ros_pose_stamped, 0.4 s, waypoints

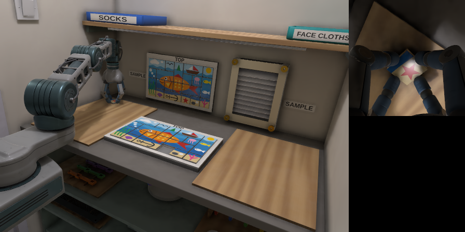R 732 192 27, 0 0 -100, -24 -97 0, 40, tips 0 -29 157, 30 0 157, 0 30 157, -29 0 158. Base. Camera -266 -631 455, 84 40 -37, 45 -89 6
pose: {position: {x: 0.7325, y: 0.1919, z: 0.0270}, orientation: {x: -0.992, y: 0.123, z: 0.002, w: 0.000}}
gripper: {position: 0.0401}
thumb: {thumb_x: 0.0000, thumb_y: -0.0293, thumb_z: 0.1570}
index: {index_x: 0.0300, index_y: 0.0000, index_z: 0.1574}
middle: {middle_x: 0.0000, middle_y: 0.0298, middle_z: 0.1574}
ring: {ring_x: -0.0294, ring_y: 0.0000, ring_z: 0.1576}
base: {forward: 0.0000, left: 0.0000, turn_left: 0.000}

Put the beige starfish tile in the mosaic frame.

pose: {position: {x: 0.7323, y: 0.1917, z: 0.0317}, orientation: {x: -0.992, y: 0.123, z: 0.002, w: 0.000}}
gripper: {position: 0.0129}
thumb: {thumb_x: 0.0000, thumb_y: -0.0200, thumb_z: 0.1534}
index: {index_x: 0.0144, index_y: 0.0000, index_z: 0.1514}
middle: {middle_x: 0.0000, middle_y: 0.0133, middle_z: 0.1512}
ring: {ring_x: -0.0130, ring_y: 0.0000, ring_z: 0.1516}
